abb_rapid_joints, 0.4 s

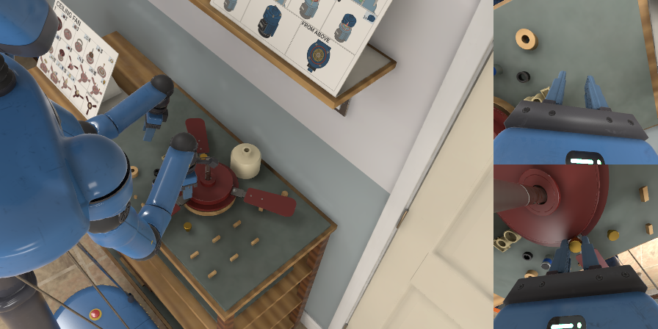R joints -33 14 87 0 -101 -126, 452 24 899, 0 0 -100, -36 -93 0, 24. L joints 8 21 74 -11 -107 -43, 506 312 888, -24 15 -96, 54 84 -1, 38. Torso joints 776. Base. Camera -131 -797 2284, 45 44 -78, 75 -66 6
T_ROB_R: MoveAbsJ [-32.7,14.2,87.0,0.0,-101.4,-126.4], vmax, fine, tool0;
T_ROB_R: g_MoveTo 24.3;
T_ROB_L: MoveAbsJ [7.5,21.0,73.5,-10.9,-107.1,-42.5], vmax, fine, tool0;
T_ROB_L: g_MoveTo 37.8;
Set_torso [775.5];
Set_base [0.0,0.0,0.0];

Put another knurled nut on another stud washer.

T_ROB_R: MoveAbsJ [-32.8,13.9,87.3,-0.2,-101.0,-76.7], vmax, fine, tool0;
T_ROB_R: g_MoveTo 0.0;
Set_base [0.1,0.0,0.0];
